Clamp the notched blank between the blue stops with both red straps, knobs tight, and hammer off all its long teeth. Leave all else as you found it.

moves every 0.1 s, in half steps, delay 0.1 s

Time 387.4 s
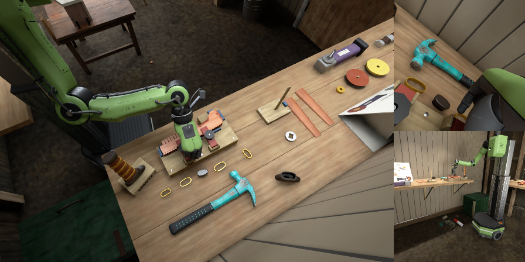C565 R495681318492600497540500408022t518522624i515575626m507544574r490540566e415634333

R466498541503500492500t498499500
R463498525500500500500t497495500
R472500504497500508500t497494501
R476502492496500512500
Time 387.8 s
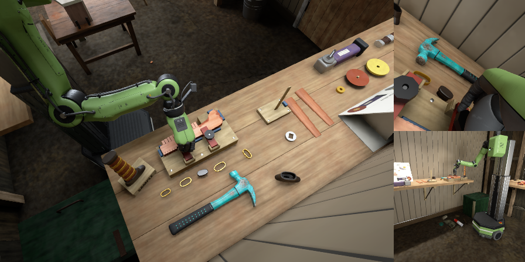C565 R489681323493600497540500408026t515520624i516579626m507544574r490540566e410636331

R473502491495500510500
R467502498497502510500i499494499
R465502505497502508500i499492499
R475500497497500510500t500500499i500491499
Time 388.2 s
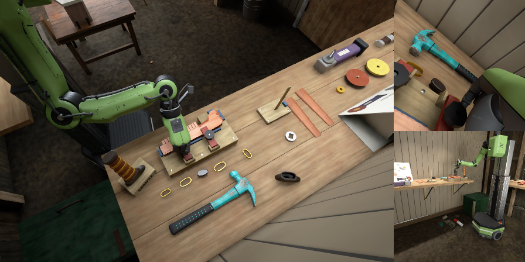C565 R483681322487599494540500408029t515519625i514581625m507544574r490540566e407636330

R491500482495500510500i501490499
R515500466495500510500
R532502460i500499500
R535500474500500500500i500503501
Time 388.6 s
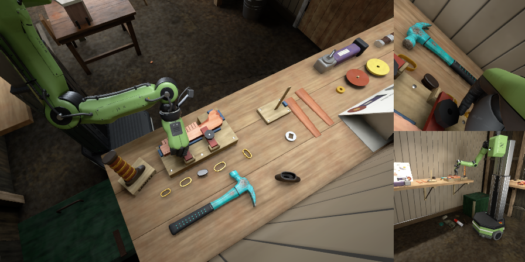C565 R484681317481598492540500408024t515519624i515571625m507544574r490540566e409635330

R528498496502500495500i500504501
R527496509505500490500
R530496510504500488500t505505501
R533498502503500490500t507508501
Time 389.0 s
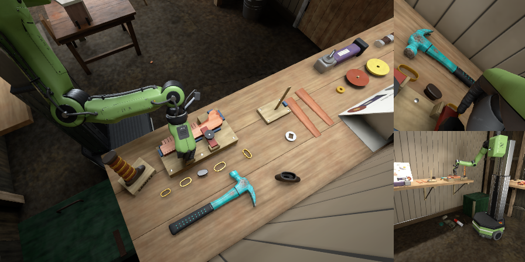C565 R490681316485599494540500408034t510511624i515575626m507544574r490540566e413634331

R533498496503500492500t508511500
R526500505505500490500t507514499
R513500517505500490500t503514499
R502500516503500492500t500509499
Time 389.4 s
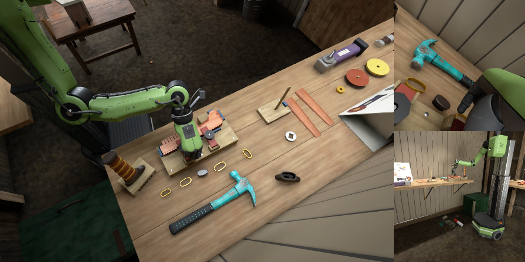C565 R496681318492600496540500408023t519521624i515575626m507544574r490540566e415634333

Rt497499500
Rt497495500
hold
Rt499497500
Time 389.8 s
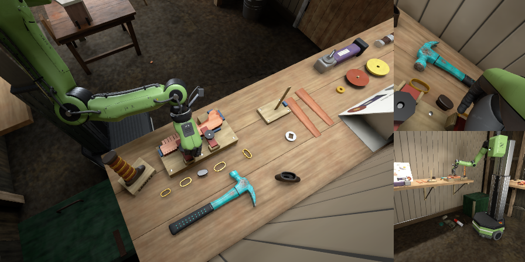C565 R495681319493600497540500408025t516520624i515575626m507544574r490540566e415635333

hold
R489500511
R473500530503500497500
R465500531501500497500
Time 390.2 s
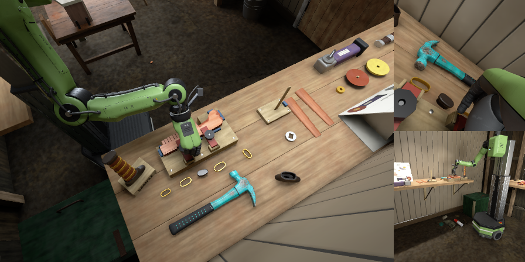C565 R493681321494600498540500408026t516519624i515575626m507544574r490540566e412636332

R466498513499500503500
R475500497497500508500
R475502490496502512500
R470500494496502512500i499495499
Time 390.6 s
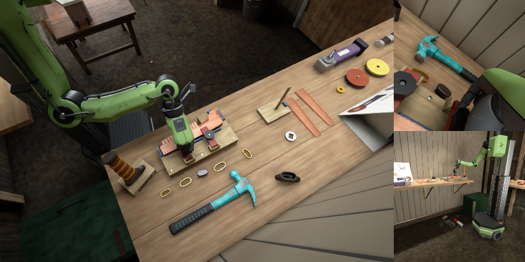C565 R488681322491599496540500408028t516519624i516580626m507544574r490540566e409636331

R465500503497500510500i499493499
R470500501497500508500i499491499
R480500488495500510500i500489499
R503502473495500510500i501490499
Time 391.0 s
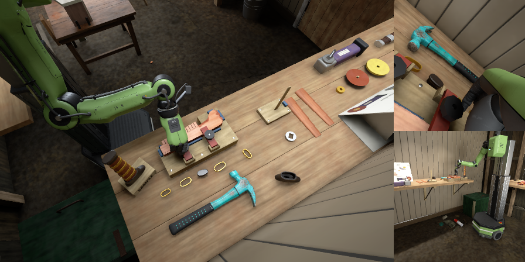C565 R482681321484598493540500408026t515518624i514575625m507544574r490540566e407636330

R525502460497500508500i501496500
R536500465i501502500
R533498485501500497500i500504501
R527498504503500492500
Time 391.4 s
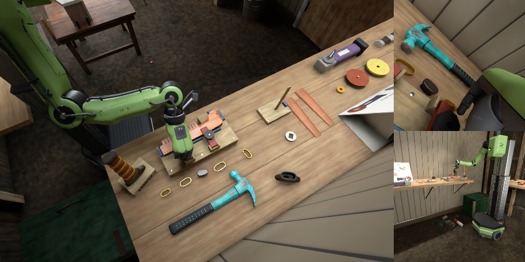C565 R487682315481598492540501408029t512515624i515574625m507544574r490540566e412634330

R528496511504500488500t504504500
R530496506504500488500t506507500
R533498498503500490500t507510500
R530500499503502492500t506513500
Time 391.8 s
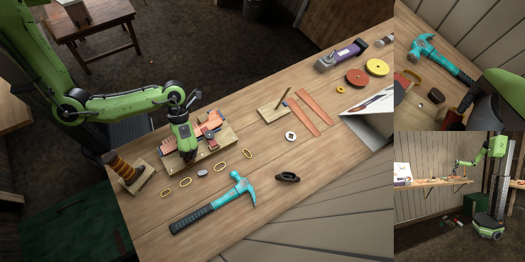C565 R492681316487599494540500408035t513509625i515575626m507544574r490540566e414634331

R520500512505502490500t503515499
R498500529505500490500t501512499
R473500542503500490500t499503500
R462500536t498496500
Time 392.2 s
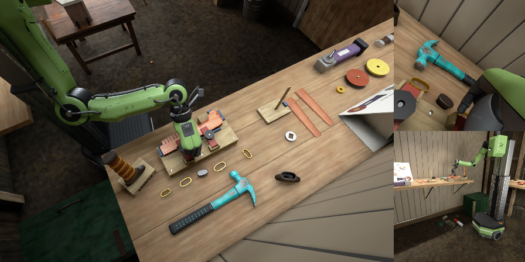C565 R493681321494600498540500408020t518524624i515575626m507544574r490540566e412636332

R466500513499500503500t497495500
R475500497497500510500t498496500
R475502490496500512500
R470502494496500512500i499495499
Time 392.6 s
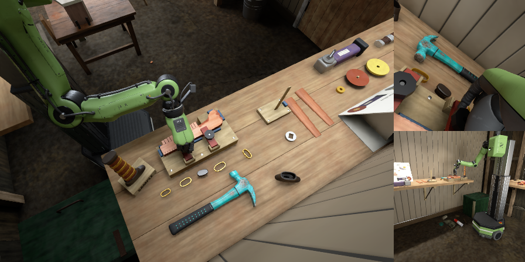C565 R488681322491599496540500408028t515519624i516580626m507544574r490540566e409636331

R465500503497500510500i499493499
R470500501497500508500i500491499
R480500488495502510500i501489499
R503502473496500512500i501491499
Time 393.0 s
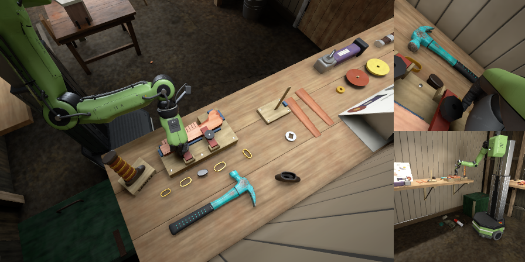C565 R482681321484599493540500408026t515518624i515575625m507544574r490540566e407636330

R526502462497500510500
R536500465499500503500i500502501
R533498485502500495500i500504501
R525498503503500490500
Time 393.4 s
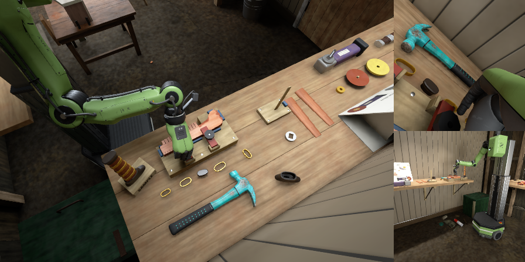C565 R487682315481598492540500408029t511514624i515573625m507544574r490540566e412634330

R525496510504500488500
R530498506505500490500t506507500
R536498499503500492500t507509500
R530498501503500492500t507513500
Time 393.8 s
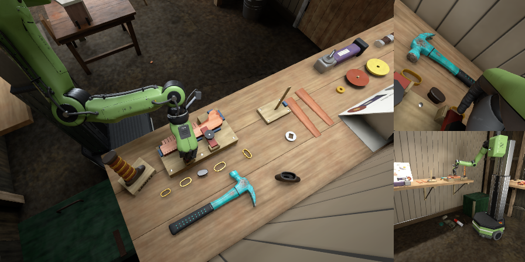C565 R493681316487599495540500408035t514509625i515575625m507544574r490540566e415634332

R520500512505500490500t505515499
R497502527505500490500t502512499
R473500540505500490500t499502500
R462498536502500495500t497496500
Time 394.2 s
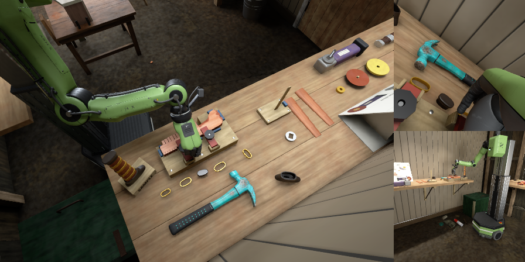C565 R493682321494600498540500408020t518524624i515575625m507544574r490540566e412636332

R467498515499500503500t497495500
R475500497497500510500t498496500
R475502490496502512500
R467502493496502512500
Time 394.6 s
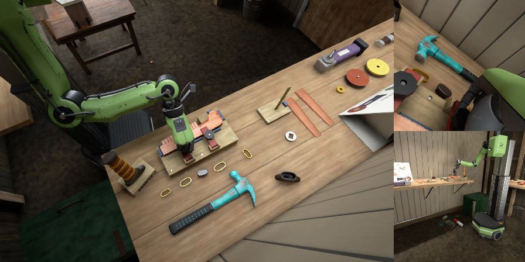C565 R488681322491599496540500408028t515519624i516580626m507544574r490540566e409636331

R464502501i499493499
R470502501497500508500i499491499
R481500490496500512500i500489499
R503500473496500512500i500491499
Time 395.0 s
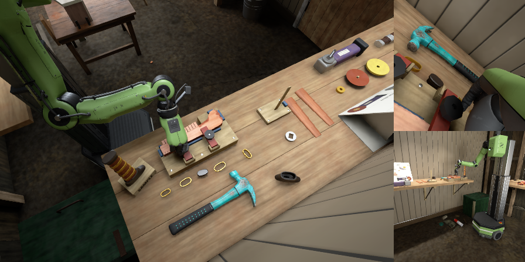C565 R482681321484599493540500408026t515518624i514575625m507544574r490540566e407636330

R527500459497500508500
R536500465i500502500
R531500486503500497500i501504501
R526498505503500492500
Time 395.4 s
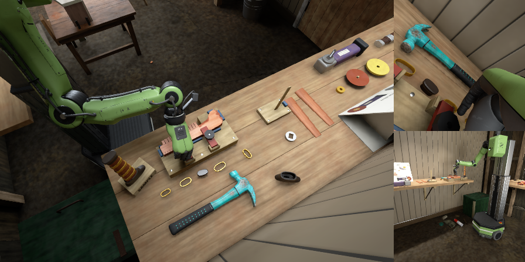C565 R487682315481598492540501408029t511515624i515573625m507544574r490540566e412634330

R527496509504500488500t504504500
R530498506504500488500t506506500i500501500
R533500498503500490500t507509500
R530500499503500492500t507513500
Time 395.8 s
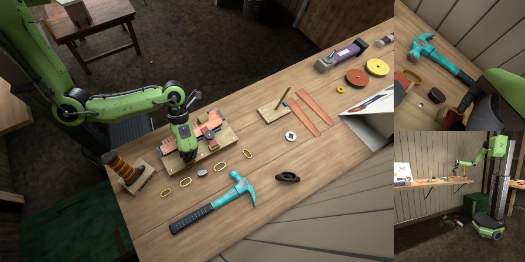C565 R493682316488599495540500408035t514509625i515575625m507544574r490540566e414634332

R520500512505500490500t505515499
R506500517t502512499
R501500513502500495500t499503500
Rt497496500
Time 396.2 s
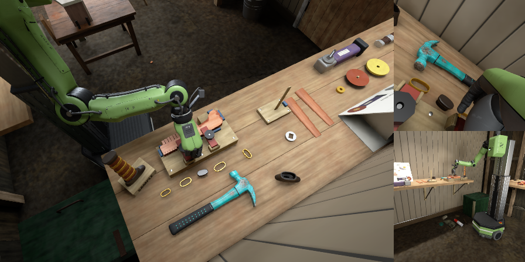C565 R495682319493600497540500408021t518524624i515575625m507544574r490540566e415635333

Rt497495500
R500500500t498496500
R489500511
R473498530502500495500
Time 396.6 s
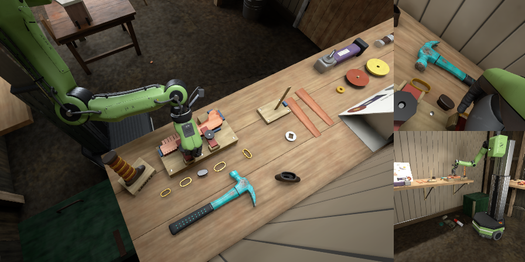C565 R495682319493600497540500408026t515519624i515575625m507544574r490540566e414635333

R463498531500500496500
R466500513499500503500
R475500497497500510500
R475504490496502512500i499497500
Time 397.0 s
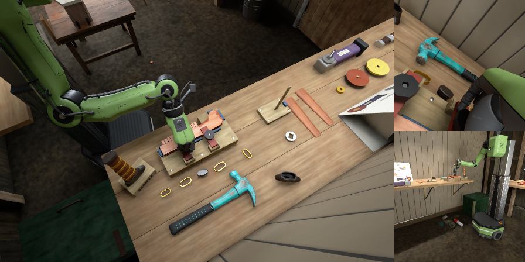C565 R489681323493600497540500409028t515519624i516580626m507544574r490540566e409636331

R470502494496502512500i499495500
R464502501i499493499
R470502501497500508500i499490499
R481502490496500512500i500489499
